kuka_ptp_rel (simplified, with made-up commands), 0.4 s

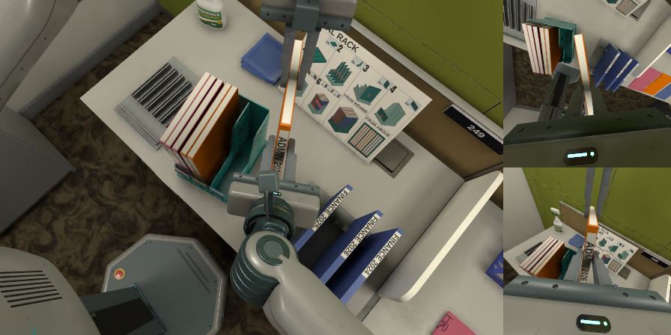R joints 110 39 -106 136 -138 53 80, 582 -18 557, 62 53 -57, 65 -76 0, 24. L joints 104 17 -88 63 -60 101 -89, 665 54 599, -26 -22 -94, 65 -76 0, 18. Torso joints 905. Camera 413 -141 1139, 17 21 -96, 77 -63 0

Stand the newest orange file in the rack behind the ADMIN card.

R: PTP_REL {A1 6.33, A2 5.03, A3 -0.36, A4 5.51, A5 6.48, A6 0.28, A7 -1.15}
L: PTP_REL {A1 0.53, A2 0.50, A3 -0.07, A4 1.39, A5 -0.27, A6 0.35, A7 -0.12}
L: GRIP(0.0)
